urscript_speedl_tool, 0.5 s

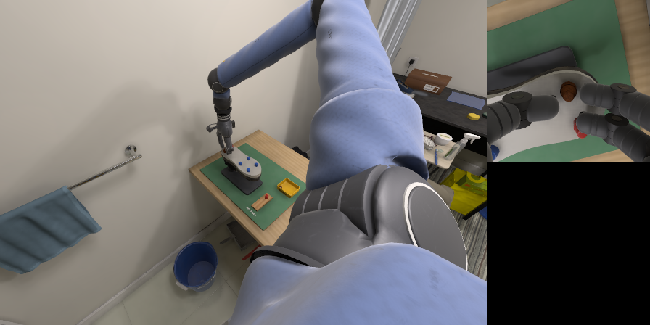R -89 675 791, 0 100 0, -36 0 93, 17, tips 0 -21 159, 15 19 160, -15 18 160. Base. Head -50 44. Camera 848, 0 70 72, 100 0 0

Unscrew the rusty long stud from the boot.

speedl(in_tool([0.000, 0.000, 0.001, 0.00, 0.00, 0.05]), a=5)
rq_move(239)
set_thumb([0.000, 0.010, -0.001])
set_index([0.000, -0.007, 0.000])
set_middle([0.000, -0.007, 0.002])
set_base([0.000, 0.000, 0.000])
set_head([0.00, 0.00])
